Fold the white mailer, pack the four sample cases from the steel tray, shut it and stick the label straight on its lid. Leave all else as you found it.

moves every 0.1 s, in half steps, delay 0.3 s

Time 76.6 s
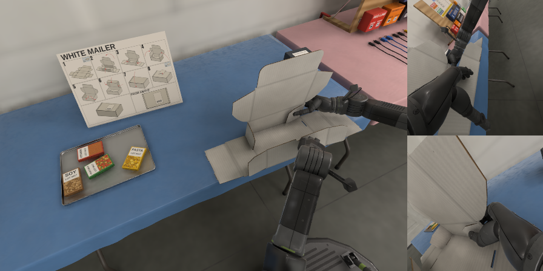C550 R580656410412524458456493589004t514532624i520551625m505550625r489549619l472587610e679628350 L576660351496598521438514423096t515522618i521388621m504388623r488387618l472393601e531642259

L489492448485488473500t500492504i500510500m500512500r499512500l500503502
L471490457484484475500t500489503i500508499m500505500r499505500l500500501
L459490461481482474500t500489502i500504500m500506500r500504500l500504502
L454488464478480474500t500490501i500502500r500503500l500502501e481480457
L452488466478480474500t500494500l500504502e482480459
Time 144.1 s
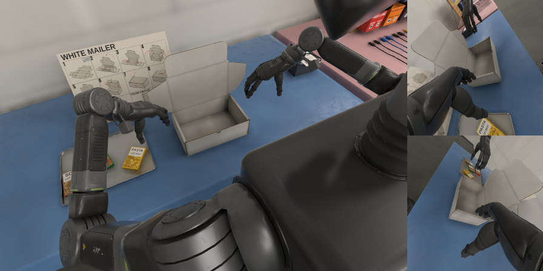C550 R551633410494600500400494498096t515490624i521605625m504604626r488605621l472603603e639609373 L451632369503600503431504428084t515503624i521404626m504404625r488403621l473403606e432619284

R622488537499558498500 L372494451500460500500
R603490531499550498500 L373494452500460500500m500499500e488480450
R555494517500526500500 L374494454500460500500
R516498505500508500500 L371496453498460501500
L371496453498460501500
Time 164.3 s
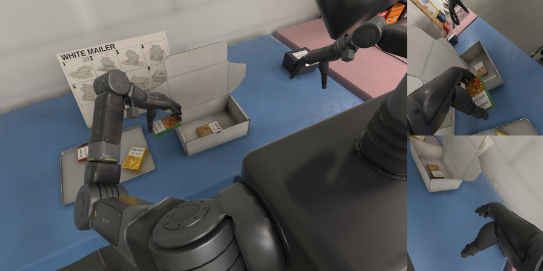C550 R588628419500600500419500558096t515490624i521605625m504604626r488605621l472603603e667582355 L464636383500600500411500454090t515506625i521402625m503401625r487402622l473406607e437616302

L621496553500506500500
L594496540
L545498517503502500500
L508498501
L495498496502500499500t501464501r500506501
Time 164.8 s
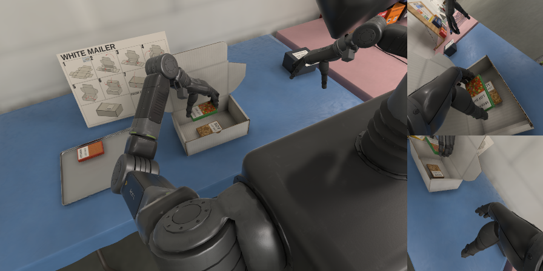C550 R588628419500600500419500558096t515490624i521605625m504604626r488605621l472603603e667582355 L495636397500600499409499459090t514506625i521402626m504401625r488401622l473406607e452616320

hold
L500516500
L504548502
L503574500
L502584499
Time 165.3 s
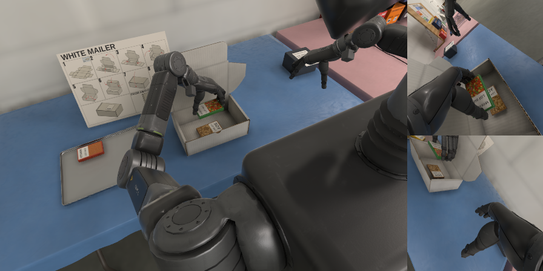C550 R588628419500600500419500558096t515490624i521605625m504604626r488605621l472603603e667583355 L498636399500600500409500459090t515506625i521402626m504401625r488401622l473406607e456616323

L499580498
L499570498
L499554498
L500536497
L500520497
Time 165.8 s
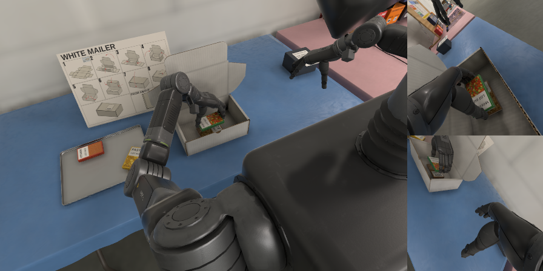C550 R588628419500600500419500558096t515490624i521605625m504604626r488605621l472603603e667582355 L499656399500600500409500459090t515506625i521402626m504401625r488401622l473406607e458622320

hold
hold
Lt502464501r500505501
hold
hold
hold
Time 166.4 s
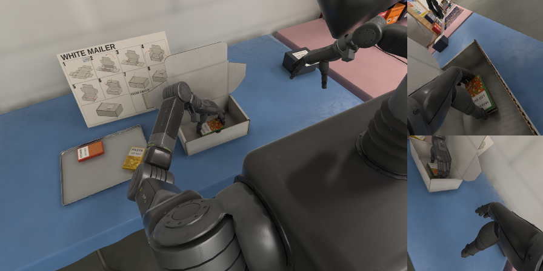C550 R588628419500600500419500558096t515490624i521605625m504604626r488605621l472603603e667582355 L499663399500600500409500459090t515506625i521402626m504401625r488401622l473406607e460624318

L498498497
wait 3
Lt500482502i500511501m500506500r500502500
Lt499500500i500501500m500501500r500500501
Lt500501500i500499500m500499500r500499500l500499500
Lt500501500i500498500m500498500r500498500l500498499
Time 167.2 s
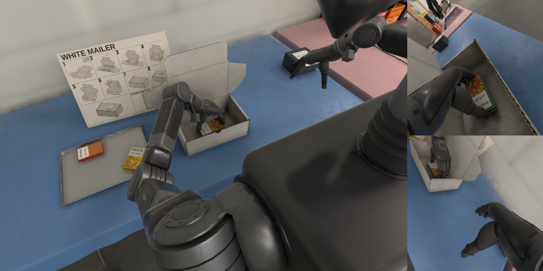C550 R588628419500600500419500558096t515490624i521605625m504604626r488605621l472603603e667582355 L499663399500600500409500459090t516506625i521402626m504401625r488401622l473406607e460624318

Lt501500500i500498500m500497500r500497500l500497499
Lt500501500i500497500m500497500r500497500l500497499
Lt500508496i500492497m500491498r500491498l499491495
Li500492497m500491498r500491497l500490494
Lm500493498
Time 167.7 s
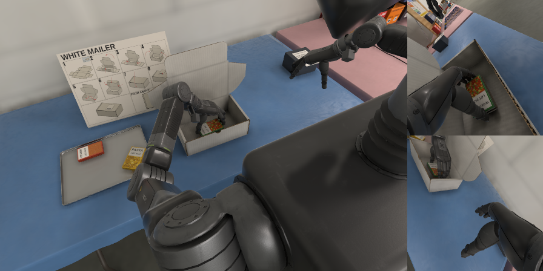C550 R588628419500600500419500558096t515490624i521605625m504604626r488605621l472603603e667582355 L499663399500600500409500459096t516509624i522399625m504399625r487398622l473403606e460624318

Lt500501500l500495497
hold
hold
hold
hold
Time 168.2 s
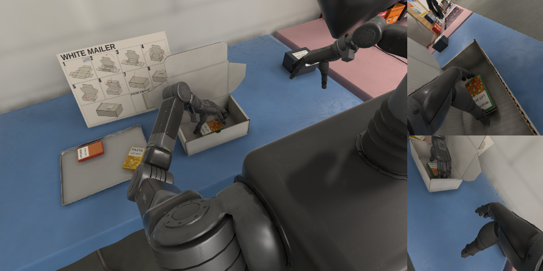C550 R588628419500600500419500558096t515490624i521605625m504604626r488605621l472603603e667582355 L499663399500600500409500459096t516517621i521394624m504389623r487389619l472392600e460624318

hold
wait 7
L499486498
L498466497
L499436498
L499412498
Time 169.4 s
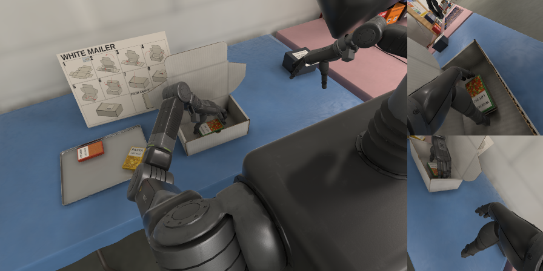C550 R588628419500600500419500558096t515490624i521605625m504604626r488605621l472603603e667582355 L499663399500600500409500459096t516517621i521394624m504389623r487389619l472392599e460624318

L496398495
L491398492500494500500
L472424479500478500500
L444462462499458498500
L424490447499444498500
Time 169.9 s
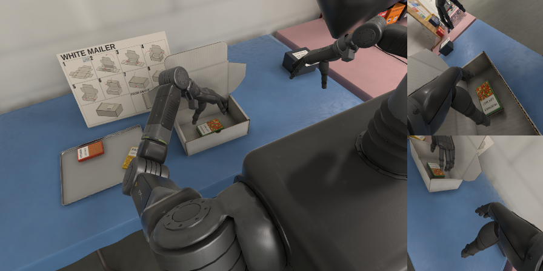C550 R588628419499600500419500558096t515490624i521605625m504604626r488605621l472603603e667582355 L499646399500600501409500459096t516517621i521394624m504389623r487389619l472392600e457620321

L417500442500438500500
L419500441500438500500
L421500444500438500500
L421500444500438500500
L420498445500438500500
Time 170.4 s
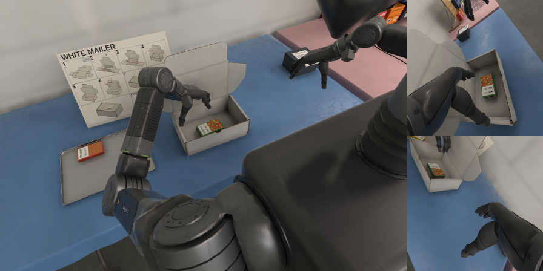C550 R588628419499600500419500558096t515490624i521605625m504604626r488605621l472603603e667583355 L484636389500600501430500428096t516517621i521394624m504389623r487389619l472392599e446622307

L420498445499440498500
L420500445499438498500
L424502451500438500500
L432504465498438501500
L441508481498438501500e510514487
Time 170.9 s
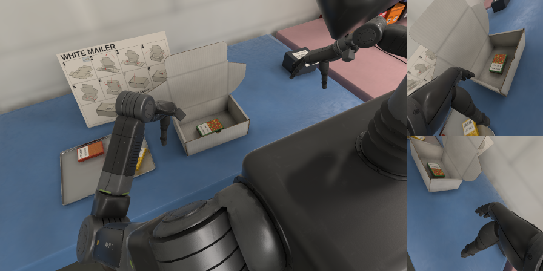C550 R588628419499600500419500558096t515490624i521605625m504604626r488605621l472603603e667582355 L464636374500600501479501402096t516517621i521394624m504389623r487389619l472392599e438626286

L448510496497438500500
L454512504499438498500
L456512508500438500500
L458514506498436501500
L458512506498438501500
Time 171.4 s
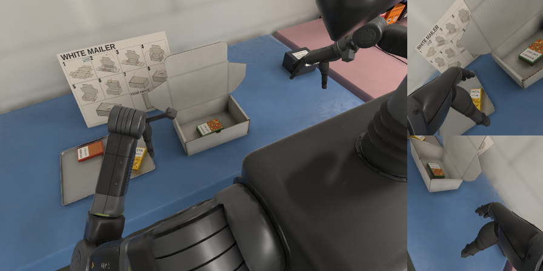C550 R588628418500600500419500558096t515490624i521605625m504604626r488605621l472603603e667582355 L447637366500600501535501406096t516517621i521394624m504389623r487389619l472392600e438628277

L456512508500438500500
L456512508500438500500
L456512508498438501500
L458512506498438501500
L466510505500452500500
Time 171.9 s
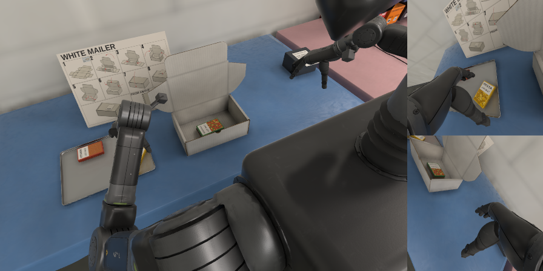C550 R588628418500600500419500558096t515490624i521605625m504604626r488605621l472603603e667582355 L436641368500600501580500440096t516517621i521394624m504389623r487389619l472392599e444631285

L481504501500476500500
hold
hold
L499498498500500500500
L499504498t499492503i500507501m500506502r500506502l500507505
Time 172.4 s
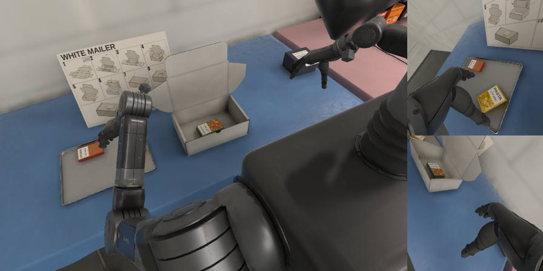C550 R588628419500600500419500558096t515490624i521605625m504604626r488605621l472603603e667582355 L427643369500600501598500480096t516517621i521394624m504389623r487389619l472392599e448632294

L500512500t499487503i500512501m500512502r500511502l500511507
L502520499t500487503i500511501m500512502r500511502l500510506
L500522497t500491501i500507499m500510501r500510501l500506503
L499522496t500498500i500501499l500504502
L499522498t500498500i500502500m500505500r500505500
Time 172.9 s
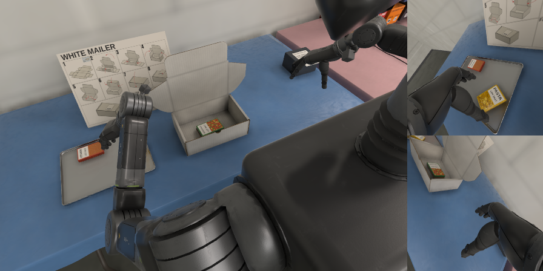C550 R588628419500600500419500558096t515490624i521605625m504604626r488605621l472603603e667582355 L427645369500600501598500480092t515508624i521405627m504397625r488397621l472400604e448632294

L499522498t500495500i500501500m500504500r500504500l500502501
L499522498m500504500r500504500l500502501
L499522498t500497500i500501500m500501500r500503500l500502501
L500522497t500490501i500506500m500503500e498502491
L502522499t500497500i500501500m500501500
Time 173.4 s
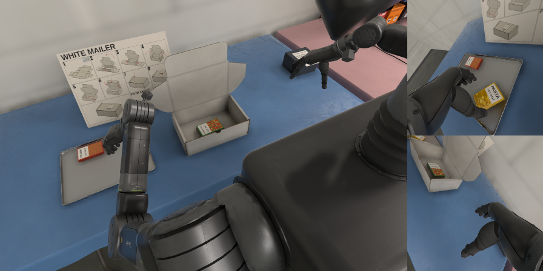C550 R588628419499600500419500558096t515490624i521605625m504604626r488605621l472603603e667582355 L427651369500600500598500480077t515499624i521409626m504407625r488406622l472406607e450634291

L499520498t500491500i500503500m500503500
L499524498t500504500i500497500m500500499
L499530498t500505500i500497500m500500499
L499536498m500499500
L499540498
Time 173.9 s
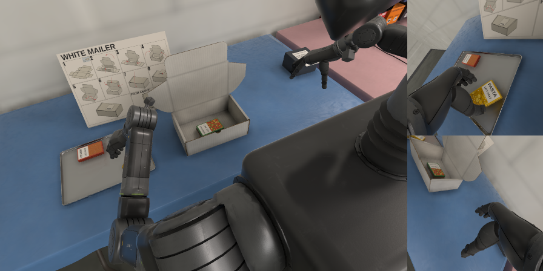C550 R588628419499600500419500558096t515490624i521605625m504604626r488605621l472603603e667582355 L427657369500600500598500480065t515491625i521412626m504410625r488409622l472407608e450635289

L499532498
L500516500
hold
hold
L499498498
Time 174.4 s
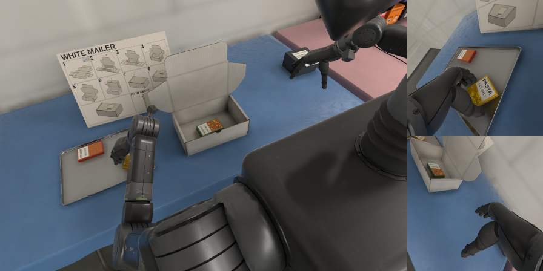C550 R588628419499600500419500558096t515490624i521605625m504604626r488605621l472603603e667582355 L427666369500600500598500480073t515497625i521409626m504409625r488409622l472407608e453637287

Lt500497500i500504500m500505500r500505500l500505501
hold
Lm500505500r500505500l500505501
Lt500497500i500504500m500505500r500505500l500506500
Lm500505500r500505500
Lt500497500i500504500m500505500r500505500l500504500
Lt500497500i500504500m500505500r500505500l500505500
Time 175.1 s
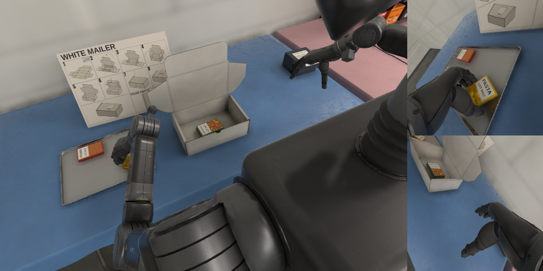C550 R588628419500600500419500558096t515490624i521605625m504604626r488605621l472603603e667582355 L427666369500600500598500480066t515494625i521413626m504414625r488413622l472413609e453637287

Li500504500m500505500r500505500l500505500
Lt500502500i500504500m500499500r500505500
Li500505500m500499500r500500499l500505500
Li500505500r500499500l500505500
Li500501500m500501500r500501500l500501500
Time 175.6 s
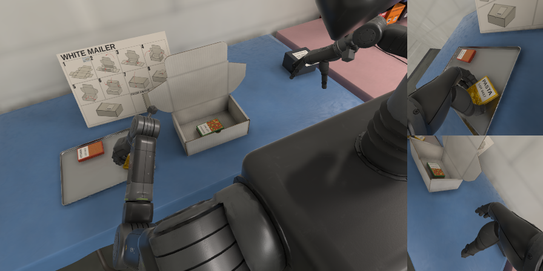C550 R588628419500600500419500558096t515490624i521605625m504604626r488605621l472603603e667582355 L427666369500600500598500480058t515492625i521419626m504420626r488421622l473421609e453637287

Lt500486499i500505499m500504499l500498500
Lt501472497i500512498m500508498r500503500
Lt502464494i499518496m500509498r500505499
hold
Lt502464493i499522496m500512498r500506499l500503500
hold
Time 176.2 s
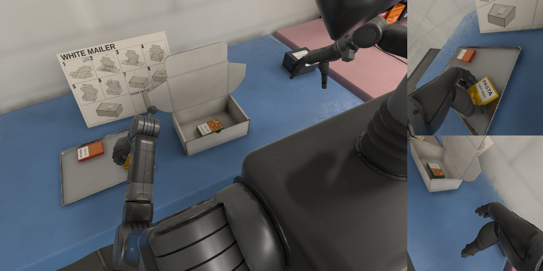C550 R588628419499600500419500558096t515490624i521605625m504604626r488605621l472603603e667582355 L427666369500600500598500480056t515492625i521421626m504421625r488422622l473424609e453637287

hold
Li500521495
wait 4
L499484498
L499460498t500463492m501510498
L497426500
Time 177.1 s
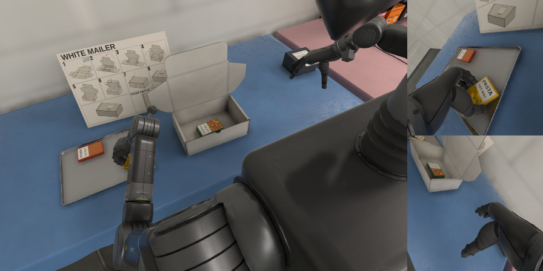C550 R588628419499600500419500558096t515490624i521605625m504604626r488605621l472603603e667582355 L427666369500600500598500480054t516492625i521423625m504423625r487423621l473427609e453637287

L497396500
L520392507500508500500e479470538
L560422520500524500500
L592450534498536501500
L610464541500544500500
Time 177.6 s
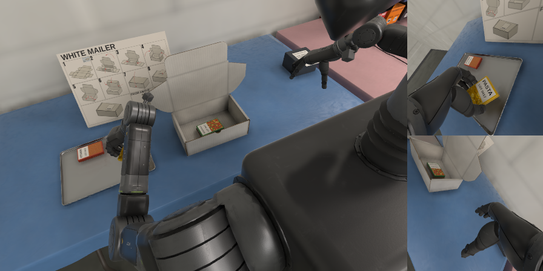C550 R588628419500600500419500558096t515490624i521605625m504604626r488605621l472603603e667582355 L427649369500600501598500480054t516492625i521423625m504423625r487423622l473427609e450635291

L616468543500546500500
L618470545500546500500
L619478544499546498500e533492548
L619490544500548497500e534492542
L619498544502548499500e522486541
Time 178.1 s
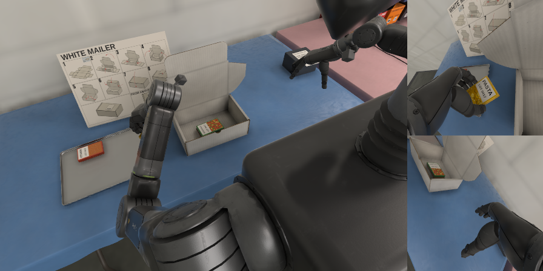C550 R588628419500600500419500558096t515490624i521605625m504604626r488605621l472603603e667582355 L453637379499600500585501448054t516492625i521423625m504423625r487423622l473427609e453632301

L618500542500546500500e509474543
L621502543500548500500e495454551
L621502543500548497500e487440557
L594504533500536497500e489446546
L546500516500518497500e495472524
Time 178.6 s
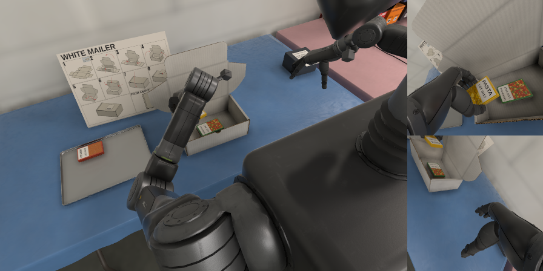C550 R588628419500600500419500558096t515490624i521605625m504604626r488605621l472603603e667583355 L485635392499600500556501417054t516492625i521423625m504423625r487423622l473427609e460628313

hold
hold
hold
hold
L496528498
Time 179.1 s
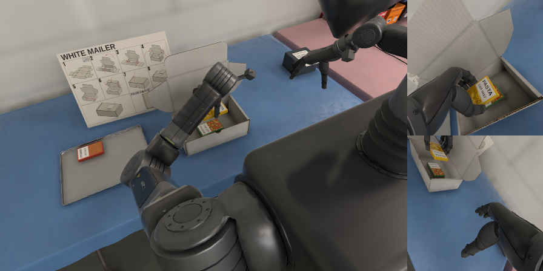C550 R588628419500600500419500558096t515490624i521605625m504604626r488605621l472603603e667583355 L501636398500600500537500407054t516492625i521423625m504423625r487423622l473427609e458618322

L493558498
L492576503
L493572510
L494562509
L495550506
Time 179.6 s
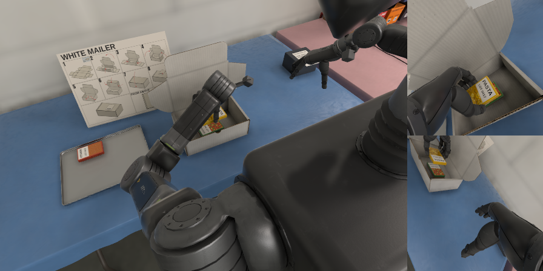C550 R588628419499600500419500558096t515490624i521605625m504604626r488605621l472603603e667582355 L500644397500600500537500407054t516492625i521423625m504423625r487423622l473427609e458621320

L497536502e500506493
L497524500
L499510498
hold
hold
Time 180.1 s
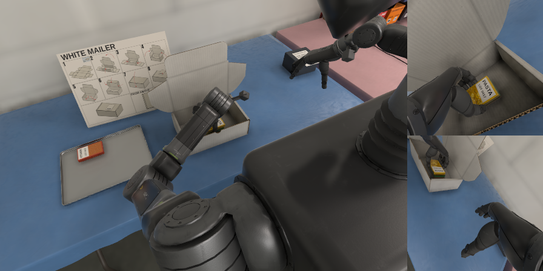C550 R588628419499600500419500558096t515490624i521605625m504604626r488605621l472603603e667582355 L499658400500600500537500407054t516492625i521423625m504423625r487423622l473427609e459625316

hold
L499498498t499481498i500510499m500505499r501503500
Lt500499500i500501500m500501500r500501500
Lt500501500i500499500m500499500r500499500l500499500
Lt500501500i500498500m500498500r500498500l500498500
Lt500501500i500498500m500497500r500497500l500497500
Lt500502500i500497500m500497500r500497500l500496500
Lt500505500i500491500m500491500r500490500l500487500
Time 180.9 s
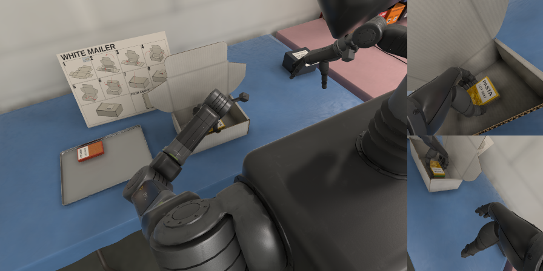C550 R588628419500600500419500558096t515490624i521605625m504604626r488605621l472603603e667582355 L499659400500600500537500407057t516494624i521422626m504422626r487423622l473427609e459626315

Lt500508500i500486500m500486500r500485500l500484499
Lt500512500i500485500m500483500r500482500l500483496
Lt500514499i500484499m500483500r500482500l500487495
Lt500515495i500483496m500483497r500483497l499485492
Lt500512495i500487495m500486496r500487496l499486492
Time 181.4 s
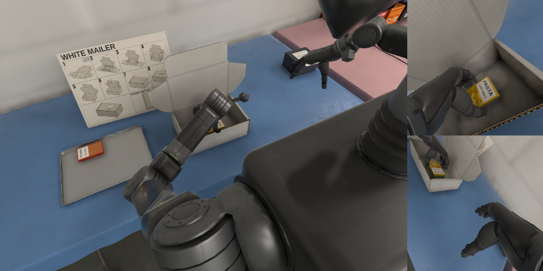C550 R588628419499600500419500558096t515490624i521605625m504604626r488605621l472603603e667582355 L499659400500600500537500407073t515499625i521412626m504412626r487412622l473412609e459626315

Lt499507497i500492496l500492495
Lt500502498i500492496l500496497
hold
hold
Ll499498498
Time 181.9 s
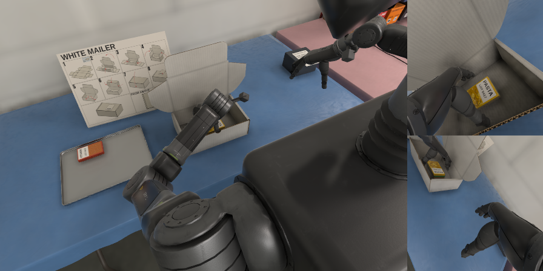C550 R588628419499600500419500558096t515490624i521605625m504604626r488605621l472603603e667582355 L499659400500600500537500407096t515519620i521392623m504388622r487388619l473394601e459626315

hold
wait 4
L499486498
L499466498
L501438494
L503416488
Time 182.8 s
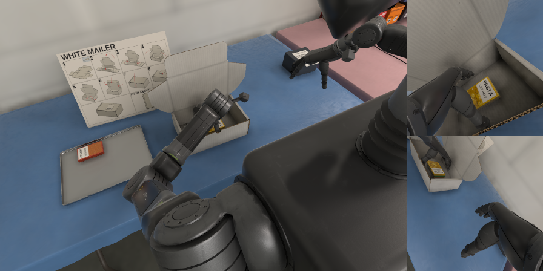C550 R588628419500600500419500558096t515490624i521605625m504604626r488605621l472603603e667582355 L499659400500600500537500407096t516518619i521389622m504387622r487387618l473395602e459626315

L495410479500494500500
L476420468500486500500
L447444455500474500500e471486491
L413472440500460500500e456498468
L392494431498450501500e453508450
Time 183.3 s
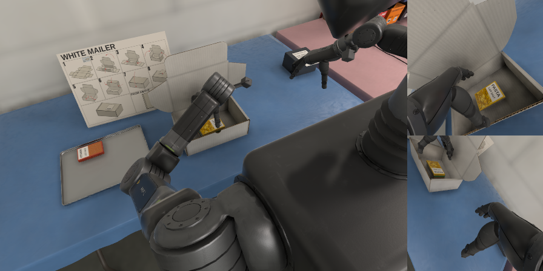C550 R588628419499600500419500558096t515490624i521605625m504604626r488605621l472603603e667582355 L498641397500600501540501408096t516518619i521389622m504387622r487387618l473395602e457622319

L385502426497446500500e456512443
L387500427499448498500e444494442
L387500427500446500500e411448444
L385500431498446501500e401420446
L380502442498448501500e417426445
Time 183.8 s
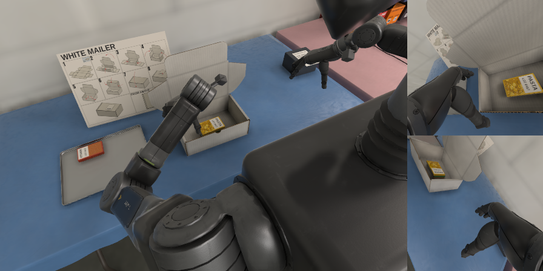C550 R588628419499600500419500558096t515490624i521605625m504604626r488605621l472603603e667582355 L475636380500600501571500430096t516518619i521389622m504387622r487387618l473395602e447622310

L378506466499452498500e447452452
L374508498499454498500e471470471
L373510519498456501500
L371512528498458501500
L370512529500460500500
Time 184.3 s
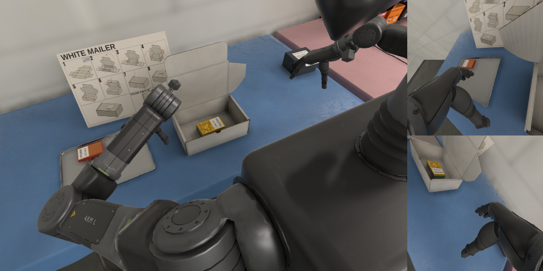C550 R588628418499600500419500558096t515490624i521605625m504604626r488605621l472603603e667582355 L445637367500600501595500469096t516518619i521389622m504387622r487387618l473395602e428608295

L370512529501460502500
L370512526501458502500
L370512526501458502500e510476547
L379510525501462502500
L398508523501468502500
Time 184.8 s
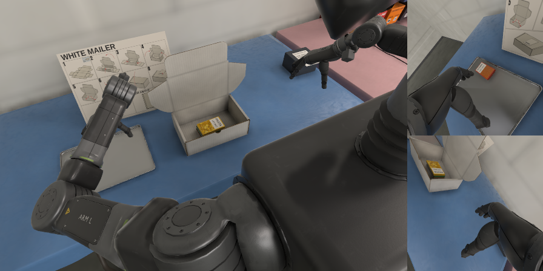C550 R588628419500600500419500558096t515490624i521605625m504604626r488605621l472603603e667582355 L411640373501600500600499506096t516518619i521389622m504387622r487387618l473395602e426604296

L409508522500470503500
L433504514500478503500
L469500505
hold
L502498499
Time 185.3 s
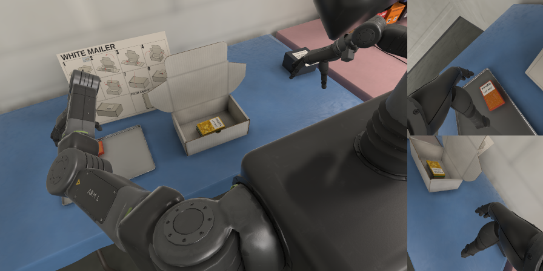C550 R588628419500600500419500558096t515490624i521605625m504604626r488605621l472603603e667582355 L383643379501600500593499537096t516518619i521389622m504387622r487387618l473395601e431597311

hold
L499524498
L499560498
L499582496
L499578496
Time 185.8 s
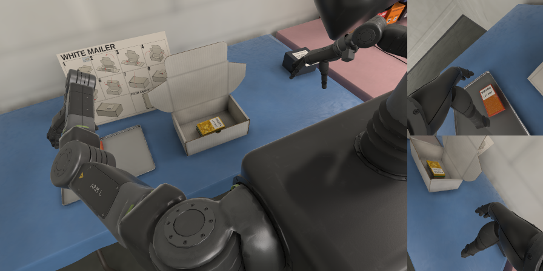C550 R588628419500600500419500558096t515490624i521605625m504604626r488605621l472603603e667582355 L381643379500600500592500539096t516518619i521389622m504387622r487387618l473394601e433595314

L499566498501500502500
L499554498l500497498
L500534497
L500514497l499496497
hold
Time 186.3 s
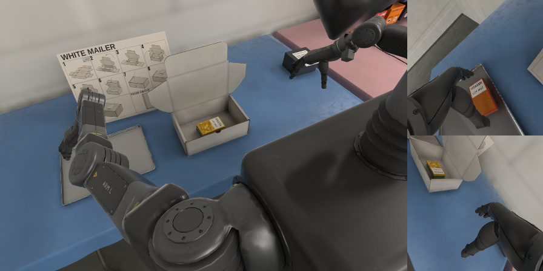C550 R588628419500600500419500558096t515490624i521605625m504604626r488605621l472603603e667582355 L381663379500600500592500539096t516518619i521389622m504387622r487387618l473394601e438601317

hold
Lt500499501i500508503m500504502r500503502l499506504
Lt500497502i500510504m500506503r500505503l500507504
Lr500505503
Lt500496503i500504501m500505502r500506502l500502501
Li500502500m500505501r500506501l499498499
